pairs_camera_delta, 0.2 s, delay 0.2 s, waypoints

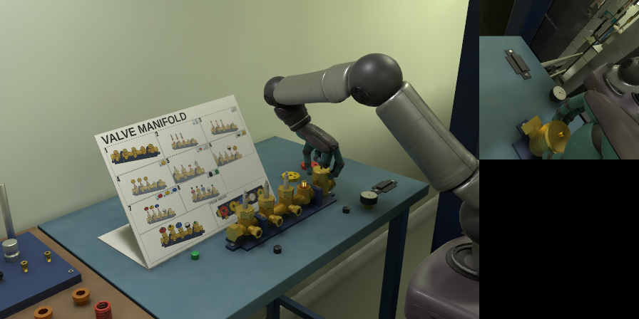R 212 32 1342, 1 92 39, 93 13 -33, 40, tips 16 17 124, 24 72 125, 6 73 126, -10 43 56, -22 41 51. Base. Camera 632, -1 -92 -38

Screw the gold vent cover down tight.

position x=+0 y=+0 z=+0 rotation rx=-0.2 ry=-16.6 rz=-7.0 grip=+12 thumb thumb_x=+0 thumb_y=-7 thumb_z=+0 index index_x=+0 index_y=+8 index_z=+0 middle middle_x=+0 middle_y=+7 middle_z=+0 ring ring_x=+0 ring_y=-1 ring_z=+0 little little_x=+1 little_y=-1 little_z=+1 | base forward=+0 left=+0 turn_left=+0.0
